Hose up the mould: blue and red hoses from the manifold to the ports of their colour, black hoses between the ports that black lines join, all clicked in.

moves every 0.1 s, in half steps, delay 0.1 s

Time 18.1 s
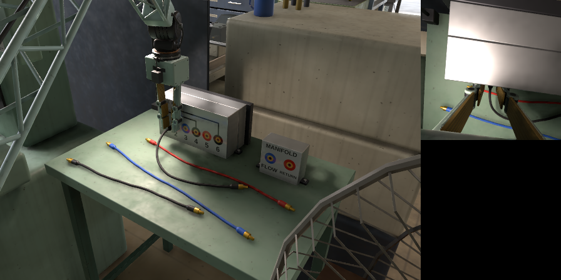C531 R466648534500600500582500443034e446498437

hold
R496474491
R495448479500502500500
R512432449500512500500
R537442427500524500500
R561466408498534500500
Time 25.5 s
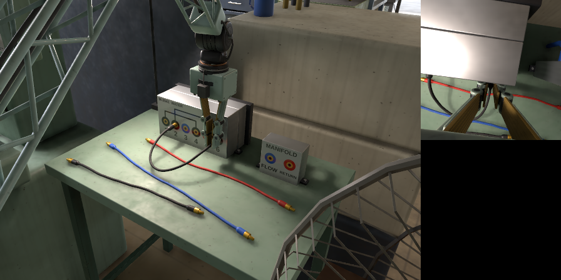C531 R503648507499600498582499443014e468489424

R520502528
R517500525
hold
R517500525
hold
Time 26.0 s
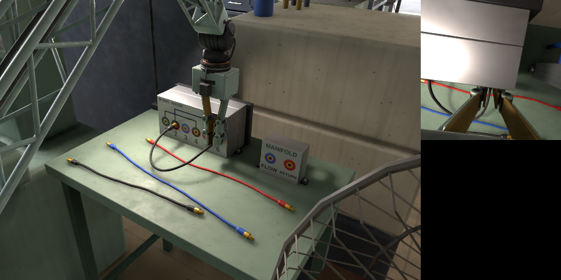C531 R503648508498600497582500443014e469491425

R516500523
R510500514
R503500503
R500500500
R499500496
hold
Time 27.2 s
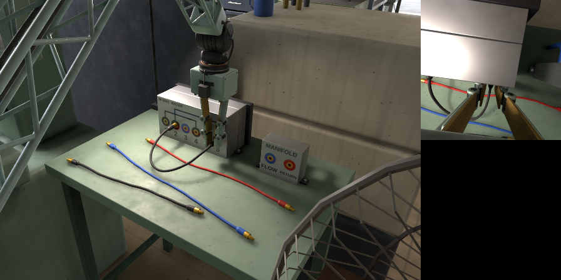C531 R503648507500600500582500443034e468488423

hold
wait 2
R495472489
R494446475500504500500
R510430452500522500500
R537444433500542500500
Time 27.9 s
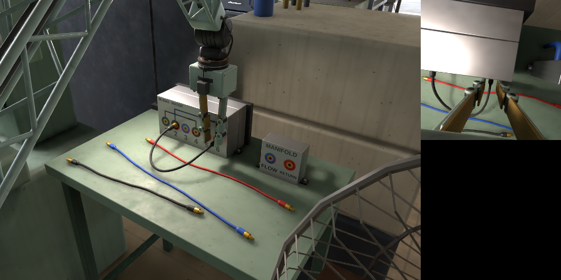C531 R502641503500600501581500441034e467480417

R557470424499556502500
R563490424499558502500
R565508432496560501500
R564508434496560501500
R562510437498558500500
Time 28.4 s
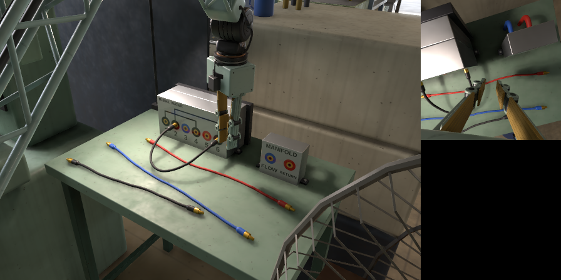C531 R517636485500600501542501409034e476473406

R563510439498558499500
R561510439498558499500
R559510440498558499500
R561510439498558499500
R562510437498558499500
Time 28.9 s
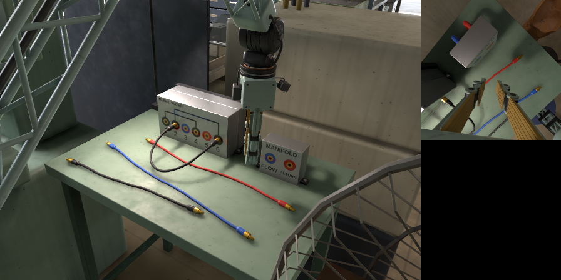C531 R533639468499600501489501401034e486472398

R564514436498558499500
R562522437498558499500
R555538442498554499500
R546554453500548498500
R530560472500538498500
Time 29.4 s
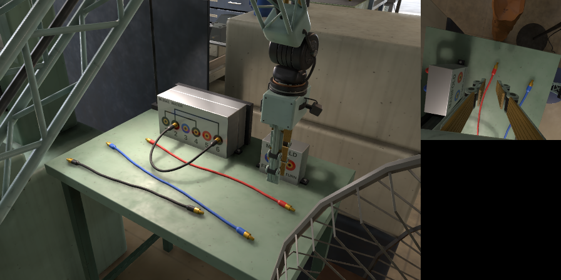C531 R549645453499600500441500419034e498475392

R513550486500524498500
R501528498498510499500
R500510500
R500500502500500498500
hold
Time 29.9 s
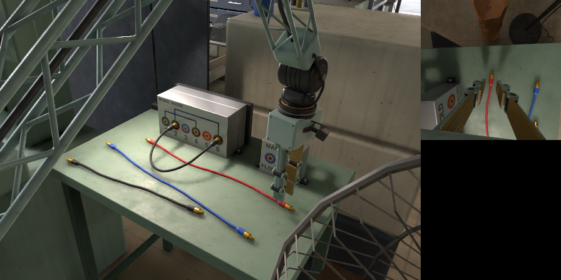C531 R551654450499600500429499430034e501479394

R498502500
R498518500500498500500
R498538500
R498544500500498500500
R498536500
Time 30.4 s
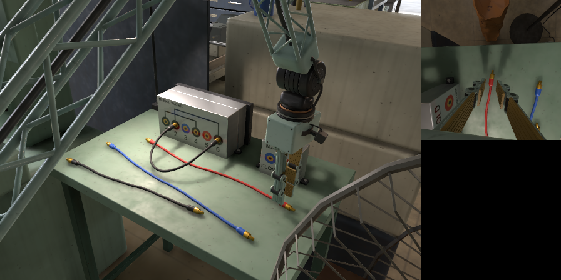C531 R551659450499600500430499429034e503483397

R500518500
hold
hold
hold
hold
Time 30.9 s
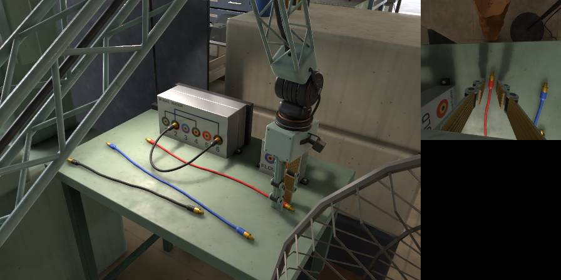C531 R551663450500600500430500429034e503484397

hold
R498500500500500500466
hold
R500500500
hold
hold
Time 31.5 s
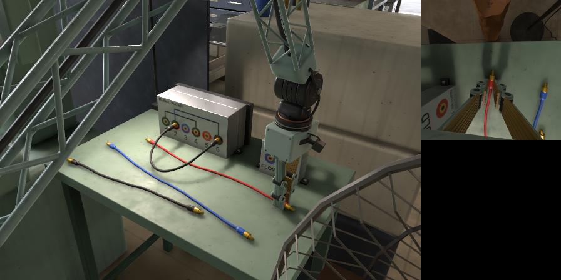C531 R551663450500600500430500429014e503484397

hold
hold
hold
R500470500500490500500
R503438495500478500500
R519412477500464500500
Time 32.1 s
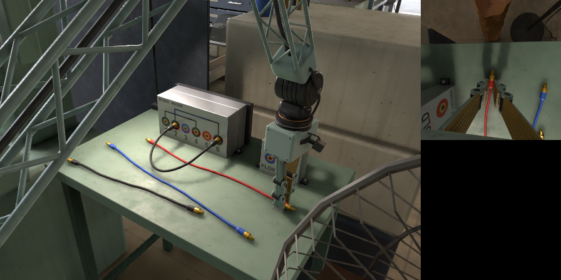C531 R551659450500600500434500425014e501480395

R539416459500450500500
R556440438499442502500
R566470427498442500500
R574494425498442500500
R575498438498442499500
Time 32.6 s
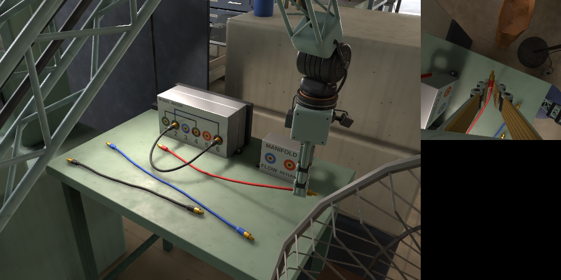C531 R563644436500600501475501403014e506472380

R577500472498440499500
R573502512497440497500
R542502553497440497500
R499498579499442496500
R455496582501442496500
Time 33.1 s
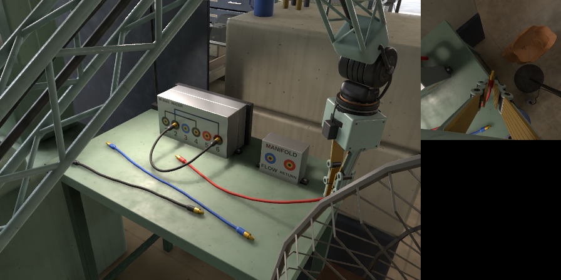C531 R579643435498600500524500403014e513478380

R428496574501440496500
R410498568503440497500
R405498565502442501500
R417506564501452504500
R433516560501462504500
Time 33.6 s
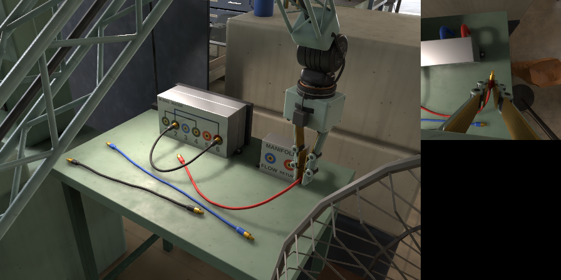C531 R559643456502600500574499433014e499477394

R461528549501478504500
R484530535
R498520517
R501508504
hold
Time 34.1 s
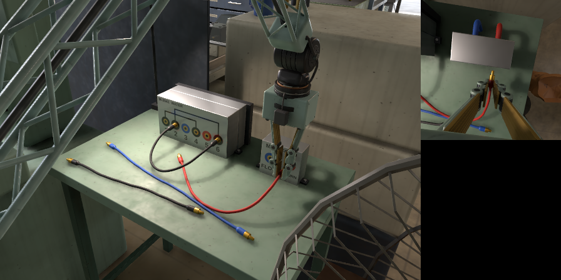C531 R552649465500600499582499443014e498482400

hold
R506500507
R512500514
R512500515
R510500514
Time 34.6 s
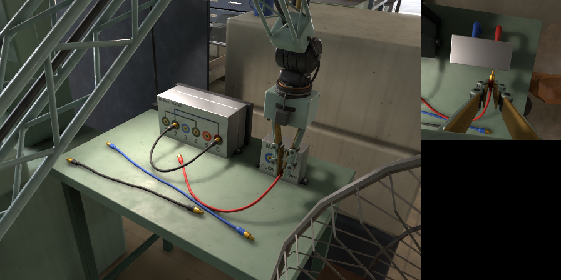C531 R553648467500600500582500443014e499483401

R507500513
R507502513
R510500514
R513500519
R516500521
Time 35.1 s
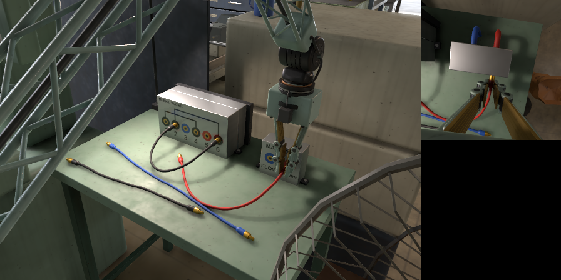C531 R555648469499600499582500443014e500486402

R519500524
R521500528
R519500526
R519500526
hold
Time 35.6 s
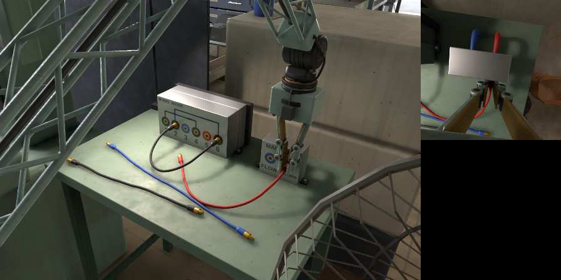C531 R556648471497600497582500443014e501489404

hold
R512500514
R503500503
R500500500
R499498496
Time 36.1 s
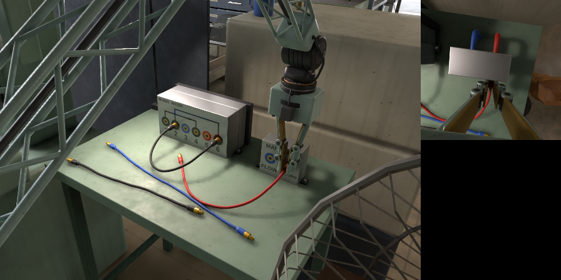C531 R556649471500600500582500443014e500486403

hold
hold
R500498498500500500520
hold
hold
hold
